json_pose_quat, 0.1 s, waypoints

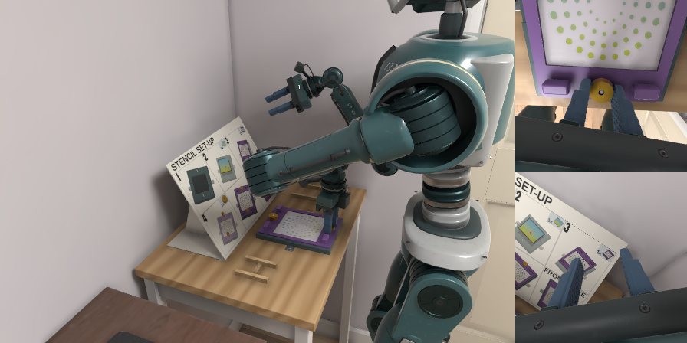R 503 -248 321, 87 27 -41, 47 -71 52, 46. L 251 -64 38, 1 0 -100, -17 -98 -1, 26. Base. Camera 45 861 674, 38 -81 -44, -91 -40 -4
{"right": {"position": [0.503, -0.248, 0.321], "rotation": [0.083, 0.753, 0.372, 0.536], "gripper": 0.046}, "left": {"position": [0.251, -0.064, 0.038], "rotation": [0.002, -0.996, 0.088, -0.004], "gripper": 0.026}, "base": [0.000, 0.000, 0.000]}

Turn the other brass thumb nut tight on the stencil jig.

{"right": {"position": [0.503, -0.249, 0.321], "rotation": [0.087, 0.751, 0.375, 0.536]}, "left": {"position": [0.250, -0.065, 0.039], "rotation": [0.004, -0.895, 0.446, 0.000], "gripper": 0.000}}
